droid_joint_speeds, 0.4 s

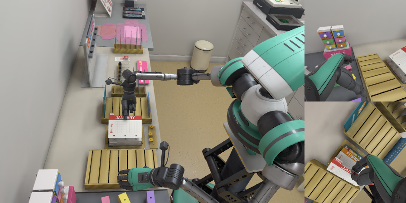R joints 52 42 -35 78 68 -99 114, 554 -255 106, 6 77 -64, -6 -63 -77, 0, tips 15 40 124, 23 53 125, 6 54 125, -10 42 56, -22 41 51. L joints 31 24 -14 107 44 -77 37, 547 114 170, 0 -56 -83, -100 0 -1, 96, tips 15 12 123, 21 -106 124, 4 -106 125, -13 -107 122, -28 -104 102. Torso joints 301. Base. Camera 640 632 1001, -18 -73 -65, -98 16 9

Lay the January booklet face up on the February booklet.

[-0.14, 0.01, -0.02, -0.12, -0.02, 0.20, -0.12, 1.00, -0.003, -0.001, 0.003, 0.000, 0.000, 0.000, 0.000, 0.000, 0.000, 0.001, 0.004, -0.004, 0.000, 0.000, 0.000, 0.00, 0.00, 0.00, 0.00, 0.00, 0.00, 0.00, 0.00, 0.000, 0.000, 0.000, 0.000, 0.000, 0.000, 0.000, 0.000, 0.000, 0.000, 0.000, 0.000, 0.000, 0.000, 0.000, 0.000, 0.000, 0.000, 0.000]
